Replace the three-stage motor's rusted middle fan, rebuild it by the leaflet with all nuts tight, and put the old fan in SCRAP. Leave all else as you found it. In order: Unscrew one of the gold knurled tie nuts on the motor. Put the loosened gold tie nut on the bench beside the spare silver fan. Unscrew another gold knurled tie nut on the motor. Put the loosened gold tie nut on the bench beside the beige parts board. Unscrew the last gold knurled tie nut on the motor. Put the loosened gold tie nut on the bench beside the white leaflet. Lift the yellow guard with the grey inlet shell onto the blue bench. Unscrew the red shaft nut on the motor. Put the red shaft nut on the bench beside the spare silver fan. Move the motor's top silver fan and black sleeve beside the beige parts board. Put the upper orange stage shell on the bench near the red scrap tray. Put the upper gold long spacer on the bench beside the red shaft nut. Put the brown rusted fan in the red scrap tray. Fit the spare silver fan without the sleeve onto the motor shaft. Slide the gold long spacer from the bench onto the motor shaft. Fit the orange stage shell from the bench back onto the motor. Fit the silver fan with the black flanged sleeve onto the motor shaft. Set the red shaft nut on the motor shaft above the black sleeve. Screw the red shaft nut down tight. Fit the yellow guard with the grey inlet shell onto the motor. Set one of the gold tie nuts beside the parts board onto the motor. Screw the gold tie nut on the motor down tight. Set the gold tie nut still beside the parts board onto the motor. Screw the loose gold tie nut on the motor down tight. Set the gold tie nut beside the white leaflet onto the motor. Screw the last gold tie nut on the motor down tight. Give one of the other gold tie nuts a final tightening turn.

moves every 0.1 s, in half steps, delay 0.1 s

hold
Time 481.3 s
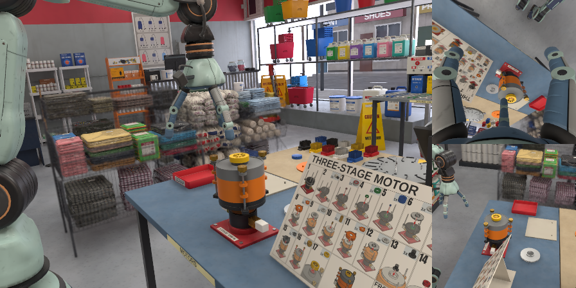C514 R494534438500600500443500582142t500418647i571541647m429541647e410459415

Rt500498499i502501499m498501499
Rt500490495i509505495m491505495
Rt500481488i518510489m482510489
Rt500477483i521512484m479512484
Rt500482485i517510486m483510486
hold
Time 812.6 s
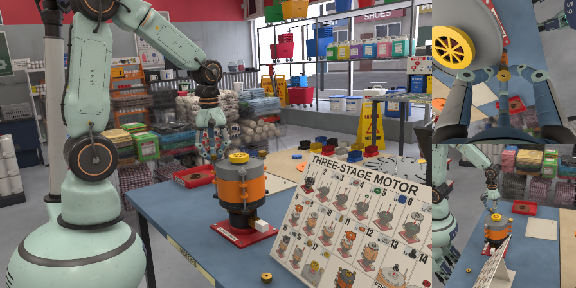C514 R494569512500600500416500554020t500482646i516509646m485509646e432458474

R500498500498614501500t500516492i481490489m520488487
R500498500498614501500
R499500498500616500500
R499498498500616500500
R500498500500618500500
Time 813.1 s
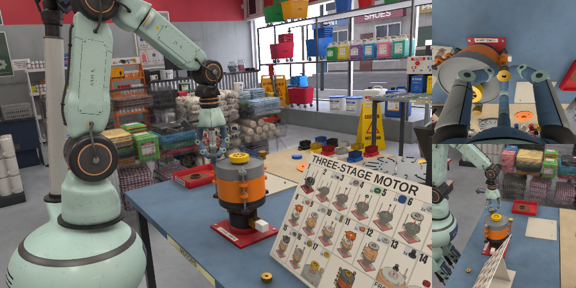C514 R494570511500600500518500598019t500482646i515510646m485509646e432458474

R500500500500614500500
R500498500500614500500
R500498500500614500500
R500498500500616500500
R500498500500616500500
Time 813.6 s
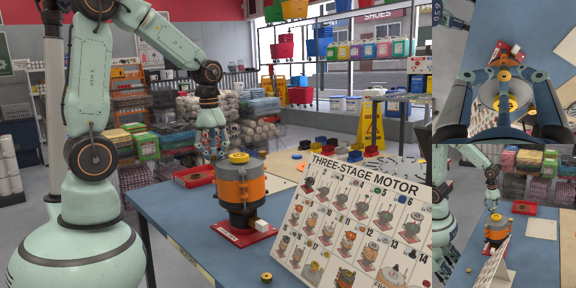C514 R494570511500600500592500540019t500482646i515509646m485509646e432458474

R500500500500616500500
R500498500500616500500
R500498500500614500500
R500500500500616500500
R500498500500614500500
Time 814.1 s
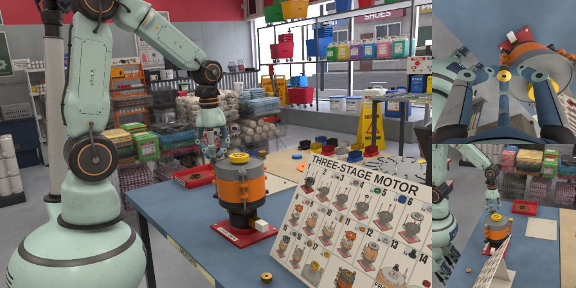C514 R494570511500600500578500437019t500482646i515509646m485509646e432458474

R500498500500614500500m521489488
R500498500500616500500
R500498500500616500500
R500500500498612501500t500512495i486492493m516491492
R500500500498596501500t500504499i495497498m505497498
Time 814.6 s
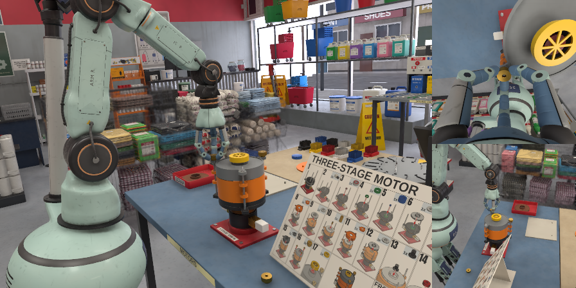C514 R494570512500600500471500404020t500482646i515509646m485509646e432458474

R500498500500570500500t500499500i501501500m499500500
R499500498500512500500t500497500i502502500m497501500
R499500498500456500500t500496499i503502499m496502499
R500500500500416500500
R500500500500394500500i502501500m497502500
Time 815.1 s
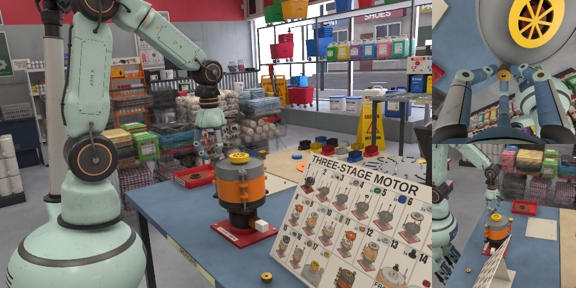C514 R494570511500600500456500410027t500478646i518511646m482511646e432458474

R500500500500384500500t500498500
R500500500502384499500t500498501i502501501
R500500500502386499500m499500500
R500500500500386500500
R500500500500386500500
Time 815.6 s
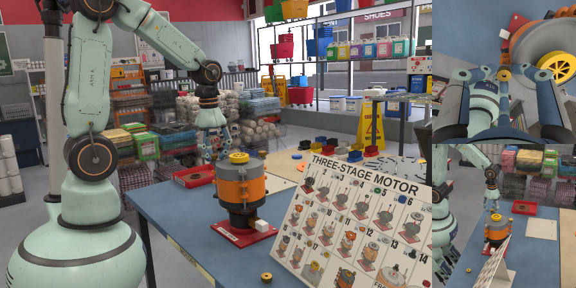C514 R494570511500600500558500419032t500476647i521512646m480512646e431458474

R500500500500384500500
R500500500500384500500
R500500500500384500500
R500500500501386502500
R500500500501386502500
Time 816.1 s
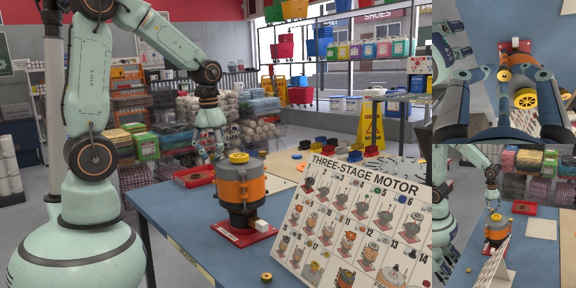C514 R494570511500600500600500503033t500476647i521512647m479512646e431458474

R500500500500384500500
R500500500500384500500
R500500500500384500500
R500500500500386500500
R500500500500384500500
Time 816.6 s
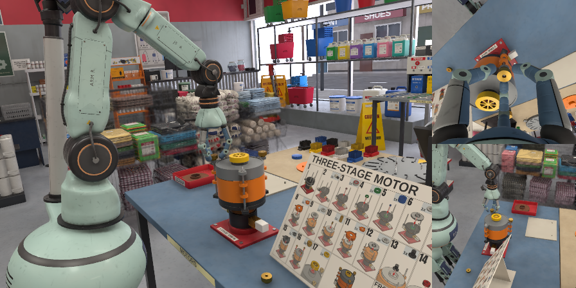C514 R494570511500600500544500590033t500476647i521512647m479512646e432458474

R500500500500384500500
R500500500502386499500
R500500500502388499500
R500500500500386500500
R500500500500386500500
